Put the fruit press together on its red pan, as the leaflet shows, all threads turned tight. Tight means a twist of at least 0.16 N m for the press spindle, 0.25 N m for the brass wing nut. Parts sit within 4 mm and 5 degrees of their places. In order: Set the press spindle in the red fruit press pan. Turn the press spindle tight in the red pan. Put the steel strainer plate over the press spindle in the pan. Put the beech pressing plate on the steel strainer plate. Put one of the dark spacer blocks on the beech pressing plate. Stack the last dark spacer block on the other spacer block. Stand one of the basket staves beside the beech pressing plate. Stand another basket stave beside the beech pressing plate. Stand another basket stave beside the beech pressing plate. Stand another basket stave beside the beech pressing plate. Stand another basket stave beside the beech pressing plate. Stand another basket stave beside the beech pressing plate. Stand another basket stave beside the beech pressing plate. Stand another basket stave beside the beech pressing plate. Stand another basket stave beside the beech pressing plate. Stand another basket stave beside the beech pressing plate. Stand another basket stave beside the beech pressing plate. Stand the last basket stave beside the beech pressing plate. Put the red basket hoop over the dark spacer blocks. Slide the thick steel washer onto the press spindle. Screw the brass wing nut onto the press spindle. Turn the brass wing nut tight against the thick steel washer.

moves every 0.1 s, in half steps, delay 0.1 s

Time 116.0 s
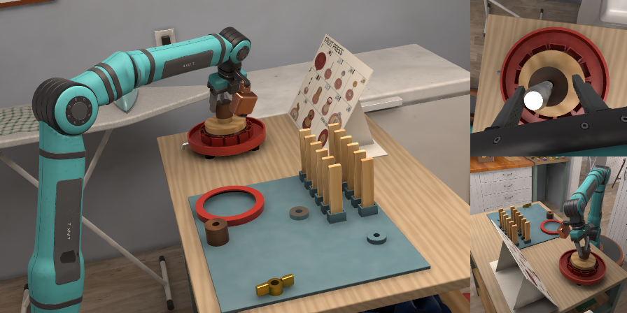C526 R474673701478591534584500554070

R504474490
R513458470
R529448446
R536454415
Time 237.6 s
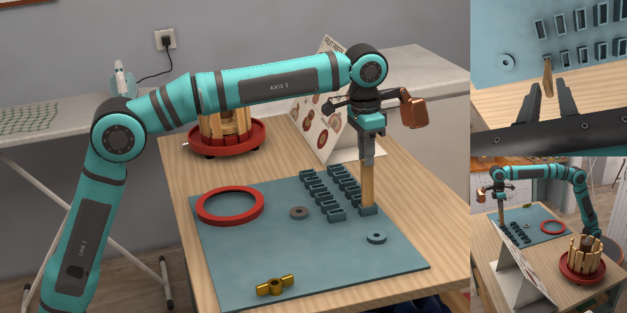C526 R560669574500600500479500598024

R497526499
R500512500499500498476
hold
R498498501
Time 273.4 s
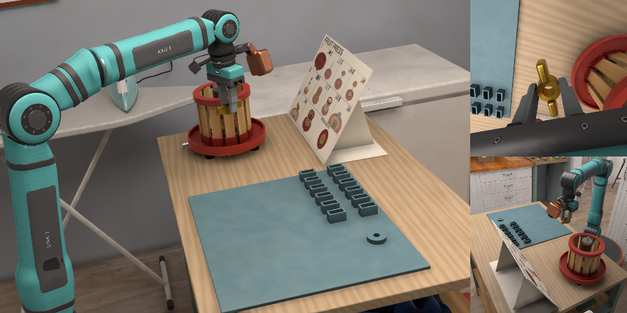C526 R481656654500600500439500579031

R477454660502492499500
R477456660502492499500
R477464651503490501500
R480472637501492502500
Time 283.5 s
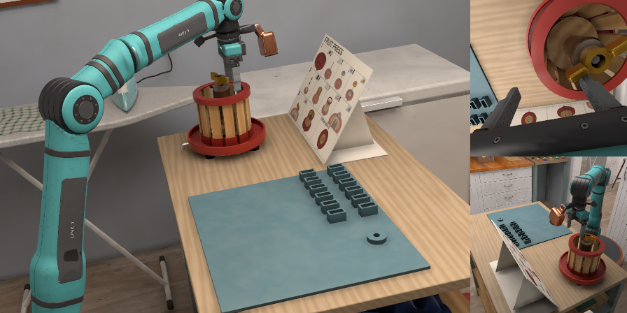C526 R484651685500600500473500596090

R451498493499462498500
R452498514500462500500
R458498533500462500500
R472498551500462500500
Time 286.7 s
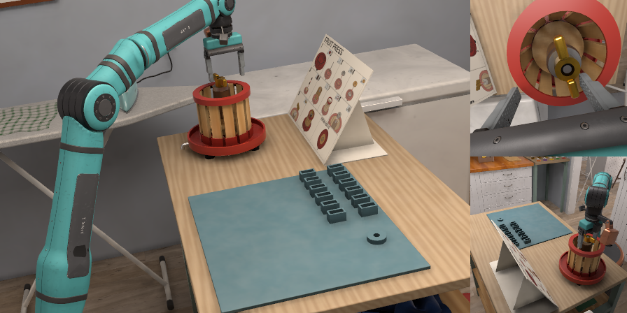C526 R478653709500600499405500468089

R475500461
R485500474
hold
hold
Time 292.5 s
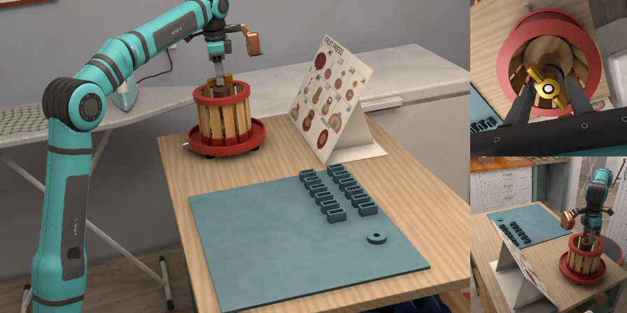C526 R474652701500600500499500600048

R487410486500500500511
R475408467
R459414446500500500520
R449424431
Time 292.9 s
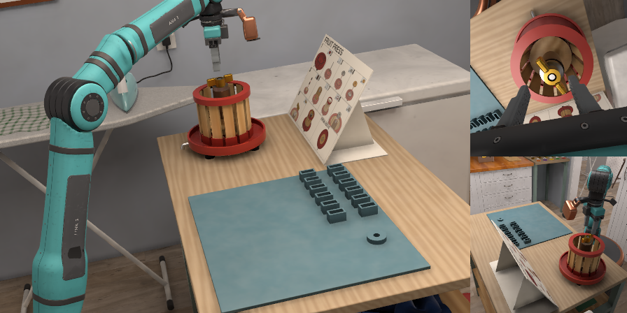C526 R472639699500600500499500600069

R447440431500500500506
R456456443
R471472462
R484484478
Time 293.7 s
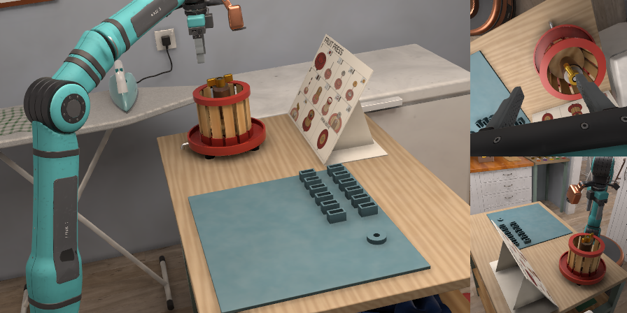C526 R464628687500600500499500600080

hold
hold
hold
hold
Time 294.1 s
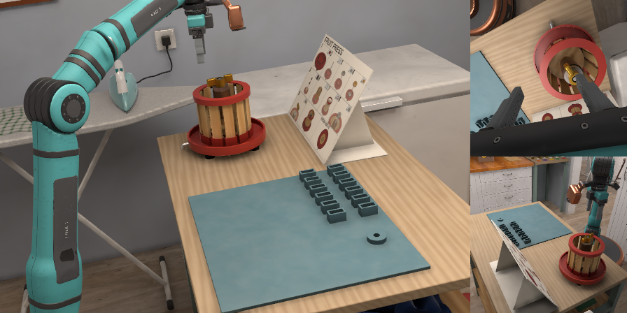C526 R463629687499600500499500600080

hold
hold
hold
hold
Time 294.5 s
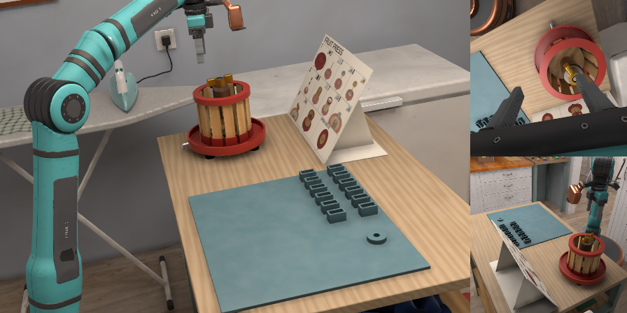C526 R463629687499600500499500600080

done
